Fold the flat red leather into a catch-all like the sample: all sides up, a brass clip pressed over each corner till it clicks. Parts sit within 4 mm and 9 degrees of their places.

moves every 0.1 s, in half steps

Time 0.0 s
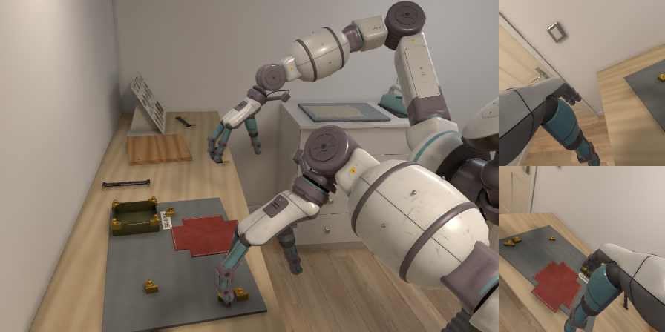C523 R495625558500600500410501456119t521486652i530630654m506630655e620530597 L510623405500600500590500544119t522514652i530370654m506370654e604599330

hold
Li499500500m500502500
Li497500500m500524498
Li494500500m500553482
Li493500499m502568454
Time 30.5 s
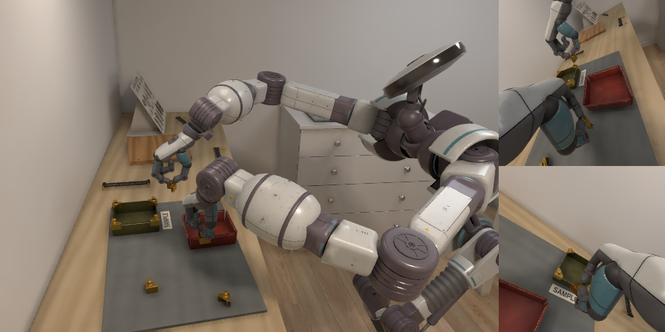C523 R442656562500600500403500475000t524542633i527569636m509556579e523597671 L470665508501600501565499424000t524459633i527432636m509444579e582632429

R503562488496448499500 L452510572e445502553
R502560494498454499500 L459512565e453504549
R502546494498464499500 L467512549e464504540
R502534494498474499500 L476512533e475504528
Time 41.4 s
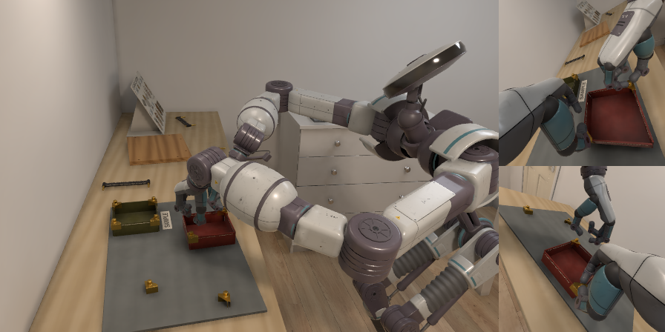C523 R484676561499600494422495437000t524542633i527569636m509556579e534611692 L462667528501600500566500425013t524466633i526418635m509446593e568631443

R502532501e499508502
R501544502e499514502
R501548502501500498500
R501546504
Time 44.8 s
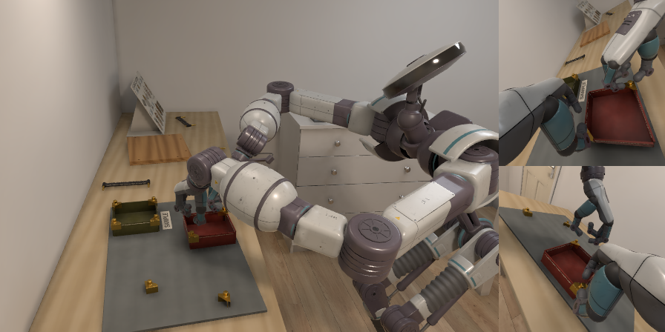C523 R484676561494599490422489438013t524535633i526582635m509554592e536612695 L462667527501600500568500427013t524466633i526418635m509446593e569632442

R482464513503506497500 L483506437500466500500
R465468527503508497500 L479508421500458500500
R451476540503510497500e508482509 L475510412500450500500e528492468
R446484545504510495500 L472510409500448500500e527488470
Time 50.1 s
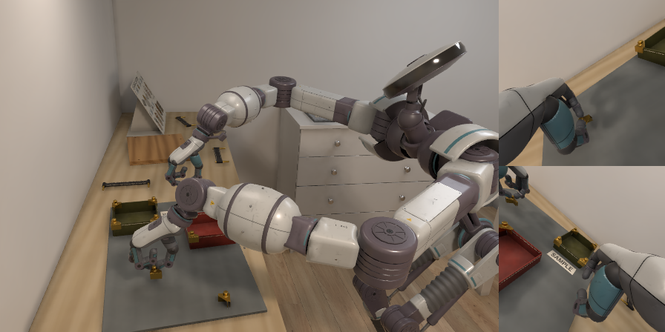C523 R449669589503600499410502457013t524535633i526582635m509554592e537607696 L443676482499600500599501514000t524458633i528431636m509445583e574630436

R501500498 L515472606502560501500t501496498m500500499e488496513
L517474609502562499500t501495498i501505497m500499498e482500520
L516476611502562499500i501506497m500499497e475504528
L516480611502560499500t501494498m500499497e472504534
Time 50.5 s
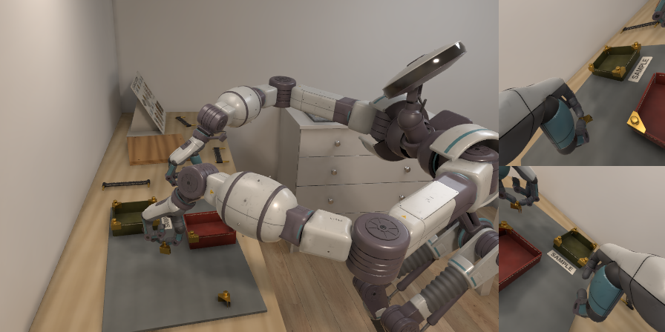C523 R449669589502600499410502457013t524535633i526582635m509554592e537607696 L446670504500600501596500472000t524458633i528431636m509445581e570629440

R500500500499500502500 L518482611502560499500e468504541
L519484609502560499500e463506548
L516486611502562499500i501507496m500500499e461510557
L516492611501562498500e456512568
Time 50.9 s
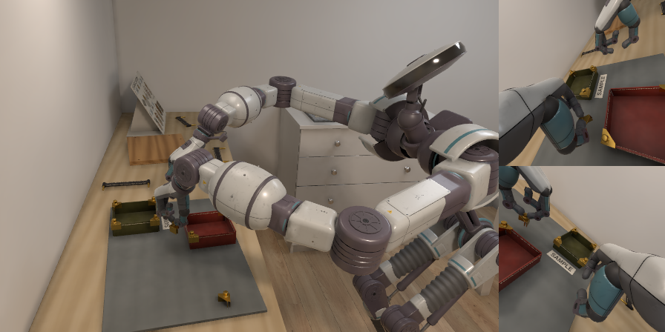C523 R449669589502600499410501457013t524535633i526582635m509554592e537607696 L449667526500600501576500435000t524458634i527431636m509444579e563630449

L515496608500560500500e454510572
L515502602500556500500e458510573
L514504589502550499500e463508571
L511506570502538499500
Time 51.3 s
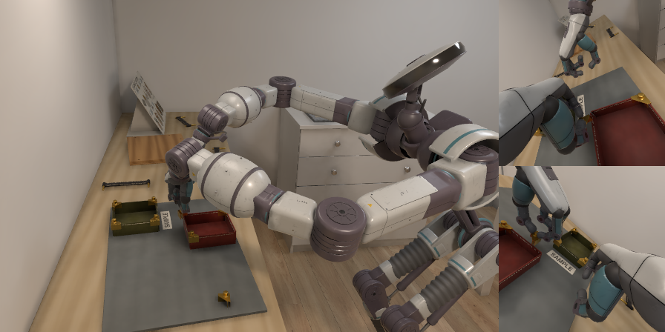C523 R449669589502600499410501457013t524535633i526582635m509554592e537607696 L452667547501600501545500411000t524458634i527431636m509444579e554632463

R502500501 L509508550501528498500
L505506526500516500500
Lt500496498i501505497
L499500498t500497499i501504498m500500501
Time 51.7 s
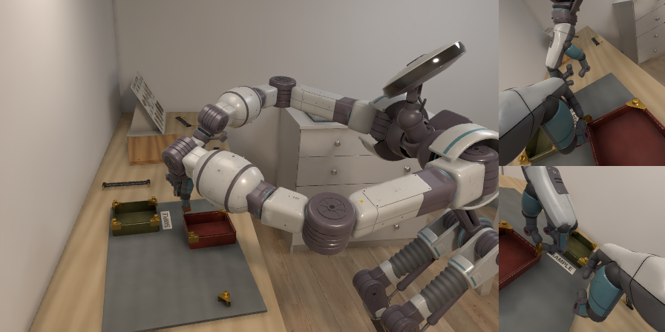C523 R450669589502600499410501457013t524535633i526582635m509554592e538607696 L453668554501600501532501405000t524458634i527431636m509444579e551633469

Lm500501503
Lm500501504
L501504498504498499500
L502508494506496500500
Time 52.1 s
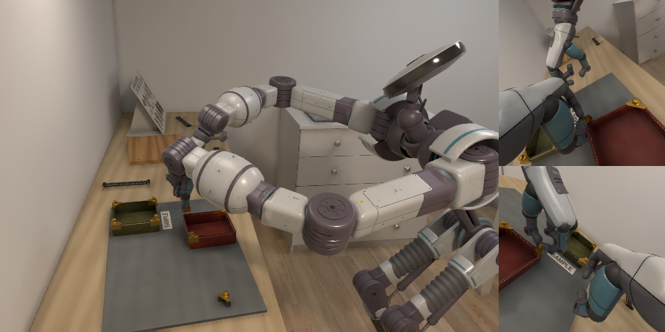C523 R450669589502600499410501457013t524535633i526582635m509554592e538607696 L453668554501600502533502406000t524458634i527431636m509445582e552633469

L502510494506498502500
L502506499
L501504502
hold
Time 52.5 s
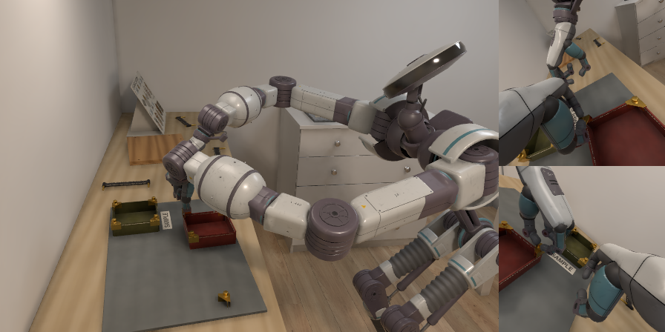C523 R450669589502600499410501457013t524535633i526582635m509554592e538607696 L453670553500600505534504406000t524458634i527431636m509445583e553636467

hold
hold
hold
L502502501
L502504501
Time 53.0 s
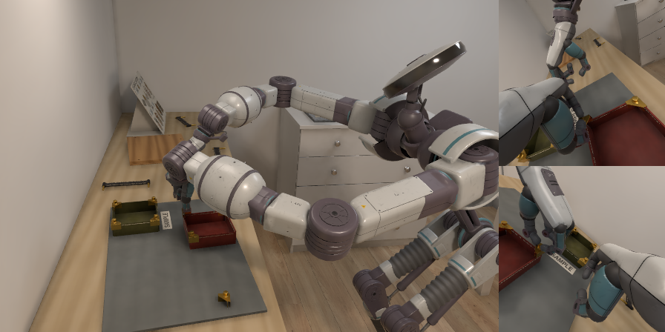C523 R450669589502600499410501457013t524535633i526582635m509554592e538607696 L453670553500600505534504406000t524458634i527431636m509445583e553636468

L502506501
L501508498
L501508498
L498506499
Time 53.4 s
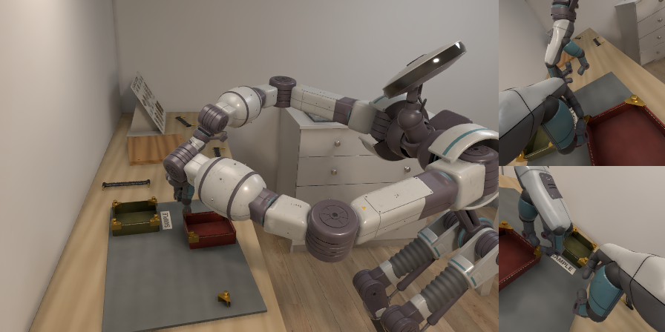C523 R450669589502600499410501457013t524535633i526582635m509554592e538607696 L453671553500600505534504406000t524458634i527431636m509445583e553637467

hold
L500500500
hold
hold
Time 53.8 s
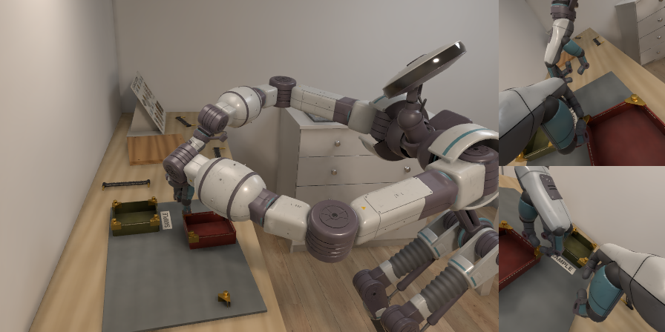C523 R450669589502600499410501457013t524535633i526582635m509554592e538607696 L453672553500600505534504406000t524458634i527431636m509445583e553637467

hold
L499506498502494494500
L499514498503490490500
L499518498502492492500
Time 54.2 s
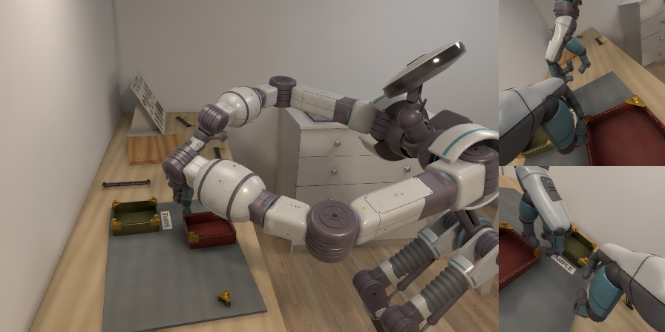C523 R450669589502600499410501457013t524535633i526582635m509554592e538607696 L453673553503600506537504407000t524458634i527431636m509445583e553637468

L500520500
L500524500
L500534500t501497499m500500501
L498544499e502514501
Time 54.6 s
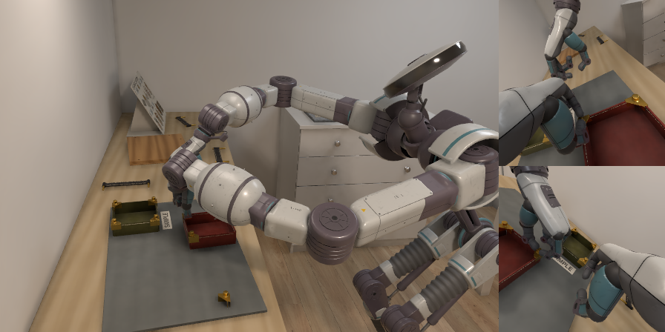C523 R450668589501600499410501457013t524535633i526582635m509554592e538607696 L453676553504600506538504408000t524458633i528431635m509445583e553639468

L496548499t501496499m500500499
L496546499499500498500
L496542499t500495500m500500499
L497526497m500500501
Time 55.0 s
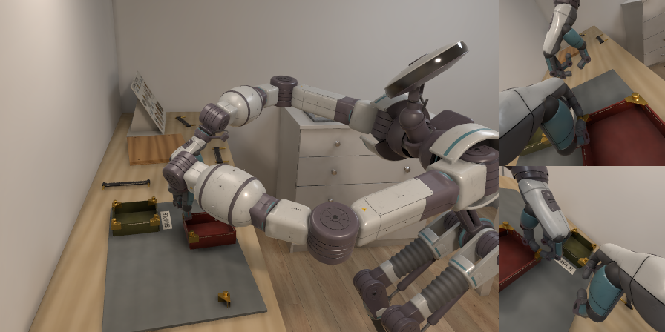C523 R450668589501600499410501457013t524535633i526582635m509554592e538607696 L453677553504600506538504408000t524459631i528431634m509445582e553639468

L499510496
L499496496
L499486496m500500501
L499484498i501505498
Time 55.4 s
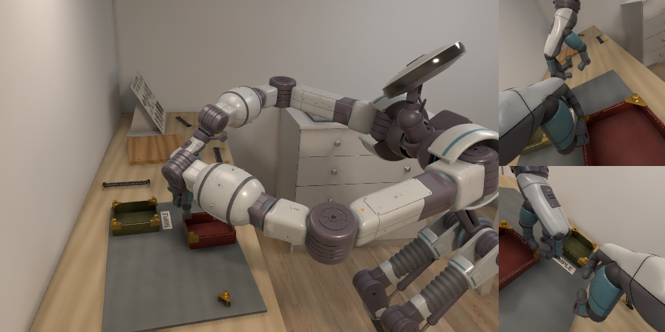C523 R449669589502600499410501457013t524535633i526582635m509554592e538607696 L453676553505600506538503408000t524458633i528431636m509445583e553638468

L500486500t501495498i501506497m500500499
L502492501t501494498i501507497m500500498
Lt501493497m500499497
L500498500
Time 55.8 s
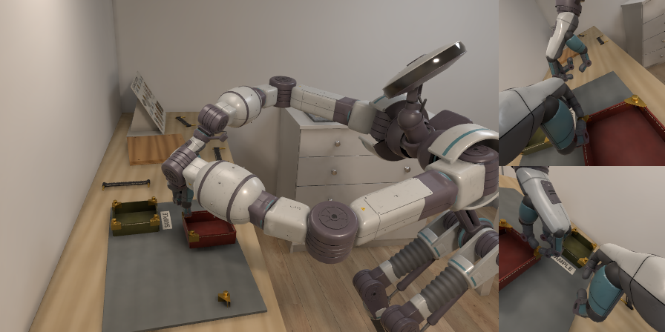C523 R450669589502600499410501457013t524535633i526582635m509554592e538607696 L453674553505600506538504408000t524459634i528432636m509445582e553638468

Lm500499497
hold
hold
hold
L500498500
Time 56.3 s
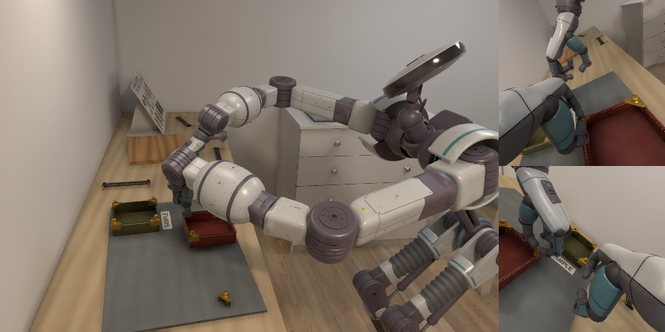C523 R450669589502600499410501457013t524535633i526582635m509554592e538607696 L453674553505600506538504408000t524459634i528432636m509444579e553638468

hold
hold
L498508499501500496500
L496514499503500490500t501495498i501505497
L498514499t500498499i500502499
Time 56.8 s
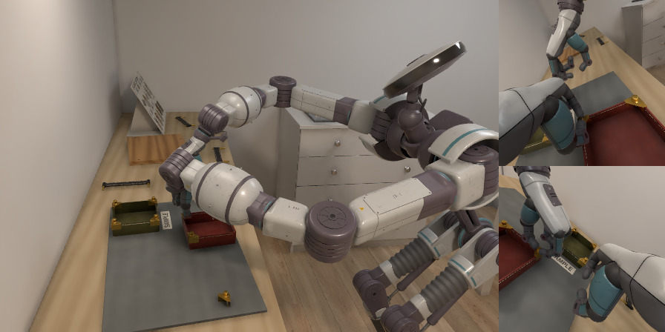C523 R450669589502600499410501457013t524535633i526582635m509554592e538607696 L453675553509599507539503408000t524459634i528432636m509444579e552638469

Lt500501500i500499500
hold
Lt500501500i500499500
Lt500501500
Lt500503500i500498499
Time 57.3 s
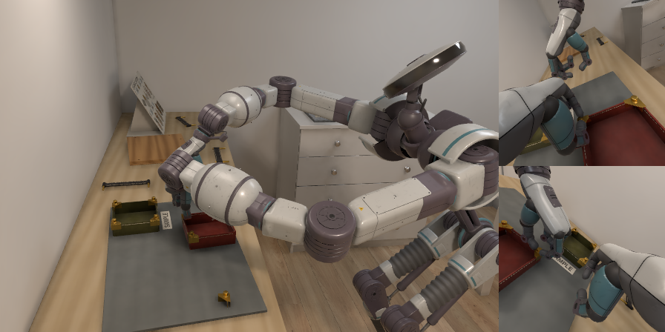C523 R450669589502600499410501457013t524535633i526582635m509554592e538607696 L453675553509599507539503408003t524460634i527429637m509444579e552639470

Lt500506500i499492499m500501504
Lt500509501i498486498m500500507
Lt500506500i498490499m500500507
Lt500502500i499495500m500500508
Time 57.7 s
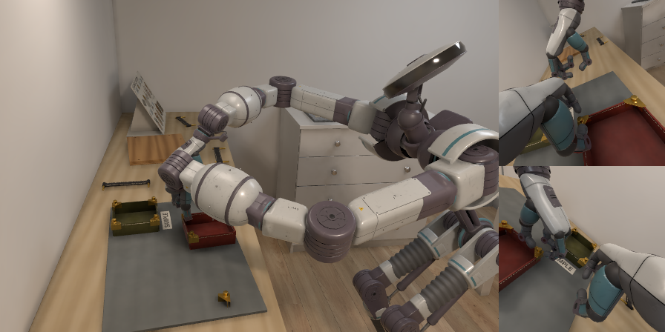C523 R450669589502600499410501457013t524535633i526582635m509554592e538607696 L453676553509599507539503408017t524468634i526417635m509444586e552639470

Lt500498499m500501506
Li500501500m500501506
hold
hold
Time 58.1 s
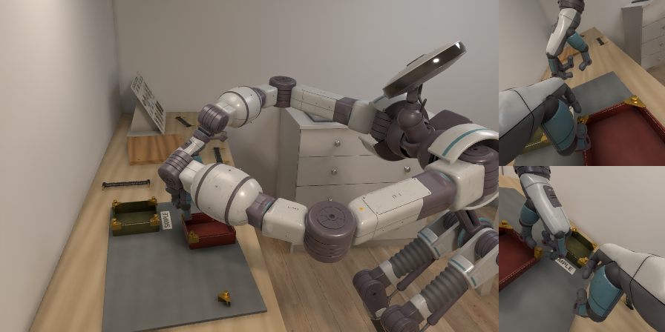C523 R450669589502600499410501457013t524535633i526582635m509554592e538607696 L453676553509599507539503408014t524466633i526418635m509446592e552639470

R512500493500502500500 L502480492500492500500
R525500486 L507464477499484502500e513478460
R541496479500504500500 L520462443499474502500e534480424
R551494475500504500500 L533474414498468501500e553488401
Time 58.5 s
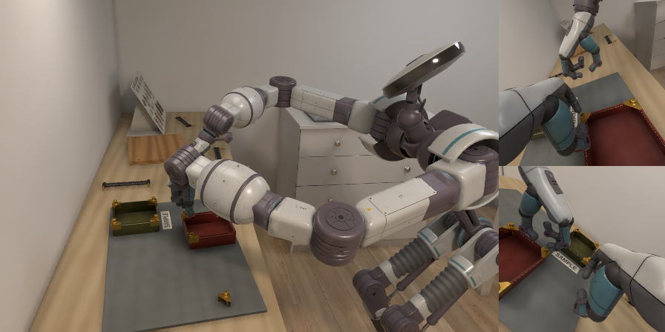C523 R455668586502600499409501459013t524535633i526582635m509554592e538606697 L456670546507599507550503414013t524466633i526418635m509446592e555636462

R556496470501506498500 L541486391498464501500e570494387
R559498469502506499500 L544490384498464501500e575494390
R561498468501506498500 L544496382498464501500e582494394
R561498469500504500500 L544498384498462501500e584492403
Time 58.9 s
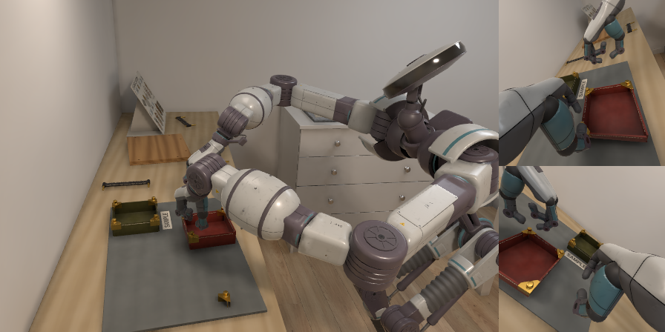C523 R468668580502600499407501463013t524535633i526582635m509554592e538605697 L465668522504600507571502429013t524466633i526418635m509446592e571634440

R561498469501504498500 L542500383498462501500e583492413
R561498469501506498500 L542500383498464501500e583490422
R561500468501506498500 L542502383496464501500e585492429
R559502469501504498500 L542504383496462499500e583492436
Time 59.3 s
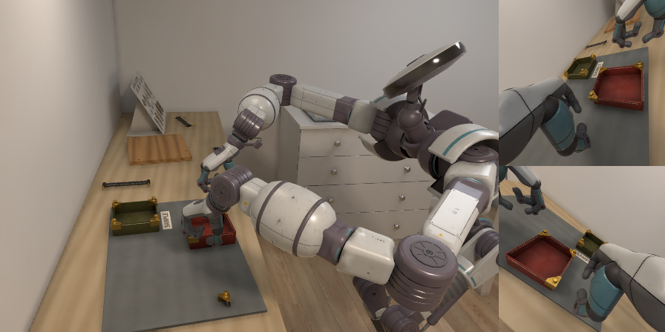C523 R480667574502600499406501467013t524535633i526582635m509554592e537604696 L474668498501600506587502451013t524466633i526418635m509446592e589633424

R556502470501504498500 L542506383496462499500e584488441
R548504476500504500500 L542510383496462499500e584488445
R539504480500504500500 L542512383496464499500e582492453
R527504485 L541514385496464499500e580494459
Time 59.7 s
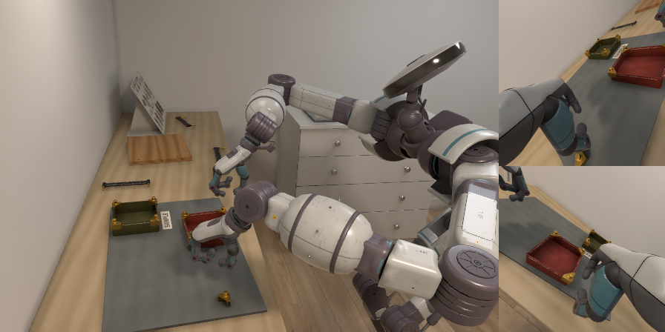C523 R490668570502600499405501469013t524535633i526582635m509554592e536604693 L483670475500600504597501475013t524466633i526418635m509446592e606631413

R515502492 L538518395496466499500e572496466
L533520405496468499500e564500473
L525520426496476499500e545498482
L517516447496482499500
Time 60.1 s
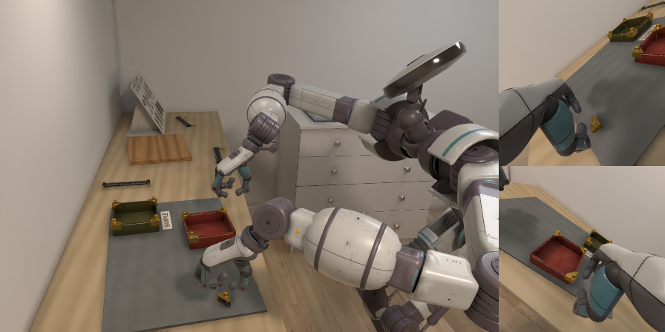C523 R491668569502600499405502469013t524535633i526582635m509554592e535604693 L490674457500600502600500495013t524466633i526418635m509446592e620630407

L510508474
hold
L500500500
hold
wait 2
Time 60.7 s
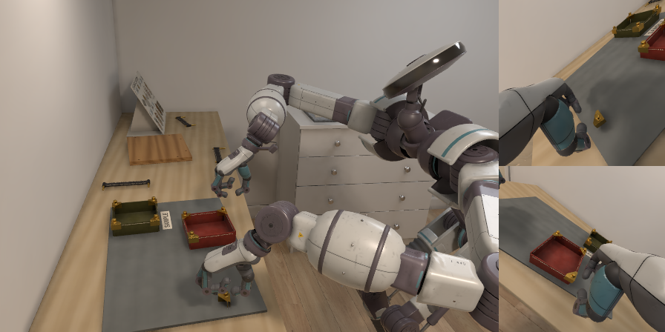C523 R491668569502600499405502469013t524535633i526582635m509554592e535604693 L491675455500600501600500498013t524466633i526418635m509446592e622630406

L499508516
L499516531
L500522537
L499520533
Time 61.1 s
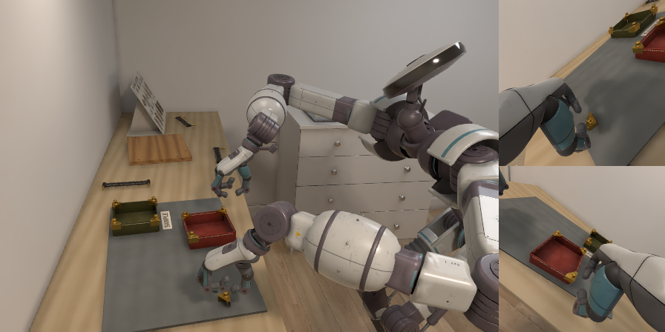C523 R491668569502600499405502469013t524535633i526582635m509554592e535604693 L490678460500600501600500498013t524466633i526418635m509446592e620632407

L500520523
L501516513
L501512504
L499508502
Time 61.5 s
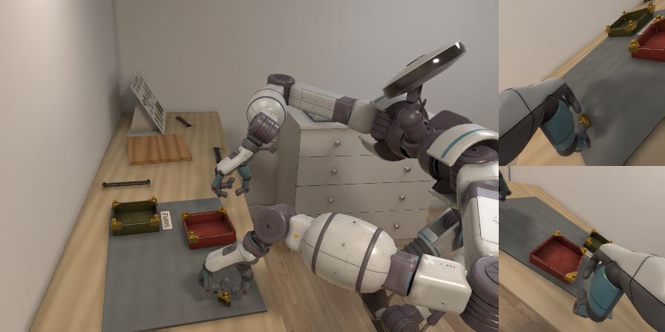C523 R491668569502600499405502469013t524535633i526582635m509554592e535604693 L490681463500600501600500498013t524466633i526418635m509446592e619633408

L500506500
hold
hold
Li500502500
Lt501496500i501505500
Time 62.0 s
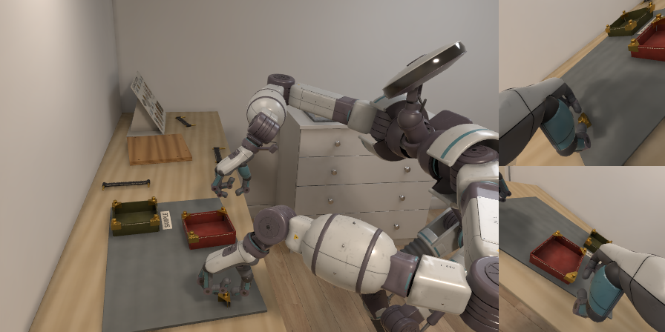C523 R491668569502600499405502469013t524535633i526582635m509554592e535604693 L490682463500600501600500498013t524466633i526419635m509446592e619634408

hold
Lt500496500i500505500
Li500505500
Lt500498500
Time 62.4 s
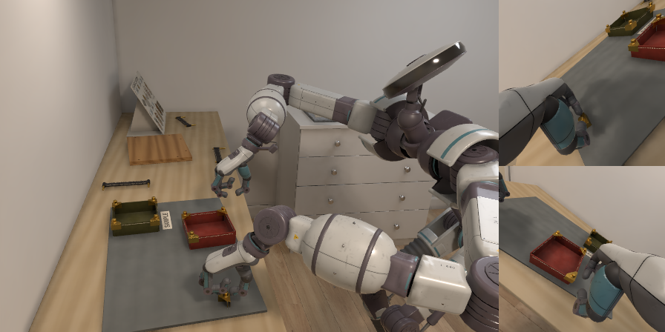C523 R491668569502600499405502469013t524535633i526582635m509554592e535604693 L490682463500600501600500498005t524461633i527425635m509446592e619634408

Lt500498500i501505500
Lt500497500i501505500
Lt500496500i501505500
Lt500496500i500505500
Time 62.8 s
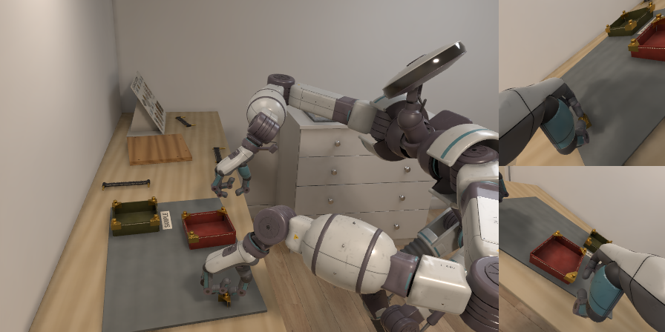C523 R491668569502600499405502469013t524535633i526582635m509554592e535604693 L490681463500600501600500498000t524459633i528430636m509446592e619634408

Lt500500499i500501500
Lt500498498i500502498m500500499
Lt501496498i501504497m500501496
Lt501495498
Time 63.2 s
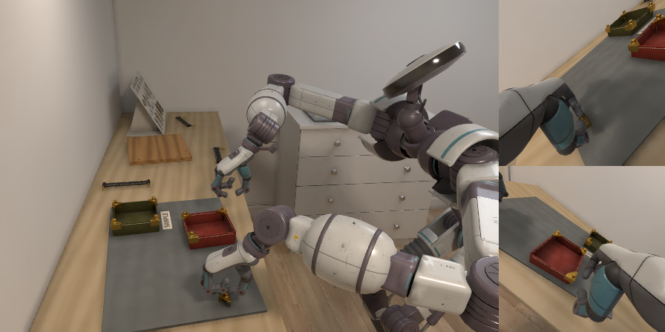C523 R491668569502600499405502469013t524535633i526582635m509554592e535604693 L490682463500600501600500498000t524458633i527431635m509446590e619634408

Lt501494498i501505497m500500496
Lm500500496
Lm500500496
Lt500496499i500504498m500500496
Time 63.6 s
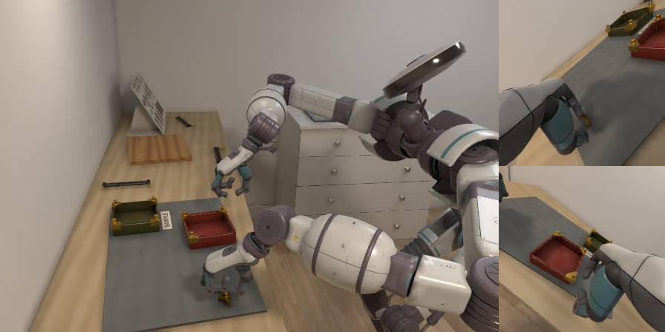C523 R491668569502600499405502469013t524535633i526582635m509554592e535604693 L490682463500600501600500498000t524458633i527431635m509446585e619634408

Lt500498500i500503499m500500496
L499498502500502500500m500499497
L501486513500510500500m500499499
R500502500 L500470529500522500500
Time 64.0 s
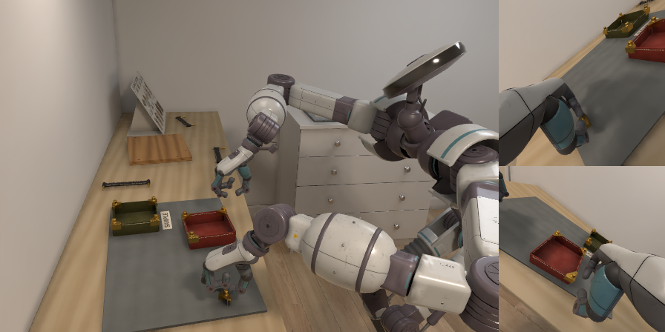C523 R491668569502600499405502469013t524535633i526582635m509554592e535604693 L490680464500600501600500493000t524458633i527431636m509445582e619633408

R500502500500502500500 L503462555500538500500e479484507
R502502501 L504464580501548498500e468486512
L504468597502554499500m500500501e458492517
L504470603502556499500t501496498i501504498e450500523
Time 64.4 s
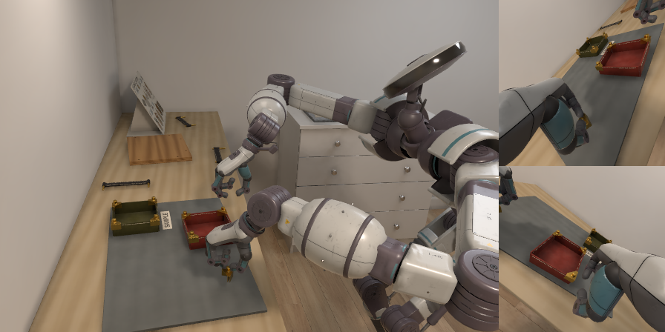C523 R491669569502600499405502470013t524535633i526582635m509554592e535604692 L491673481501600501592500460000t524458633i527431636m509445583e613631410

L505472607502558501500m500500499e442502529
L505476607500558500500t501495498m500499497e436502534
L505482607501558498500i501505497e430506540
L503484607501558498500t500495498i501506497m500499497e427506546
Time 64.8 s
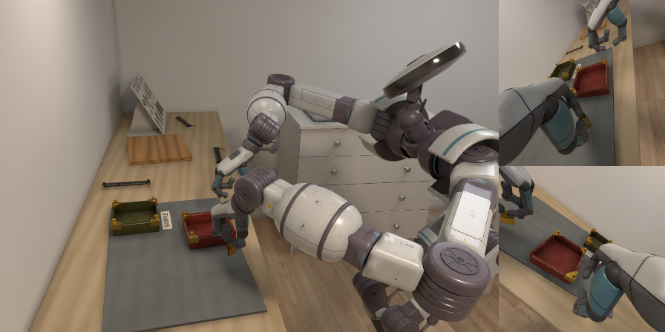C523 R491668569502600499405502470013t524535633i526582635m509554592e535604692 L491668499501600500572499431000t524458633i527431636m509444581e600632416

L504488609502558499500e425508551
L503490607502556499500t500494498e423510557
L505496599502552499500e430512557
L504504588500548500500e436512557
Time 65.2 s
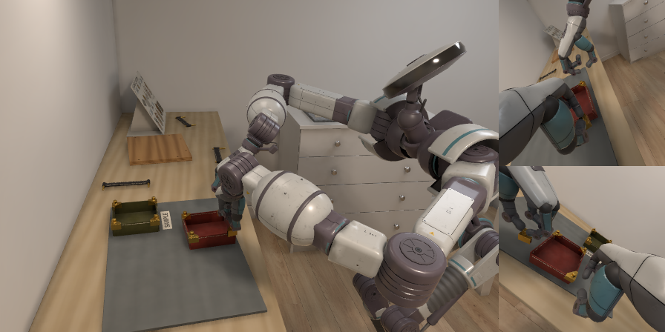C523 R491669569502600499405502470013t524535633i526582635m509554592e535604692 L492667523502600500536500407000t524458633i527431636m509444579e585633427

L503508570500538500500
L500508550500526500500
L500506523500514500500
Lt501496498i501505497
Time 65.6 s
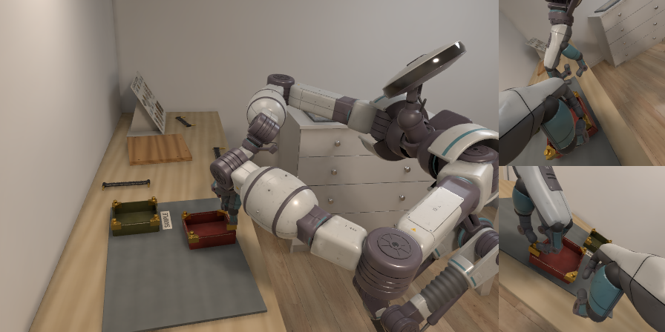C523 R491669569502600499405502470013t524535633i526582635m509554592e535604692 L492668532501600500520499402000t524458633i527431636m509444579e577635435

R502500501 L502500501t501498499i501504498m500501501
Lm500501503
hold
Lt500497499i500503498m500500503
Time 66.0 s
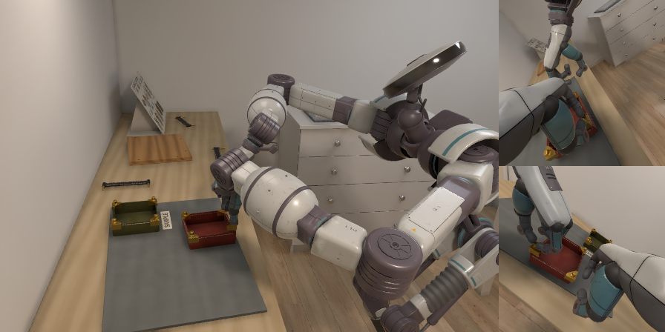C523 R491669570502600499405502470013t524535633i526582635m509554592e535604693 L492668532501600500520500402000t524458633i528432636m509445582e577635435

L501502498502500501500
L501506498503500503500
L501508498503500505500
L501506498
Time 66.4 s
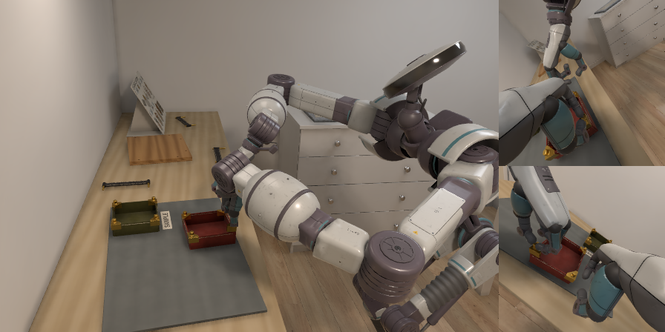C523 R491669569502600499405502470013t524535633i526582635m509554592e535604693 L492669532499600501519501402000t524458633i527431636m509445583e578637434

hold
L500502500
hold
hold
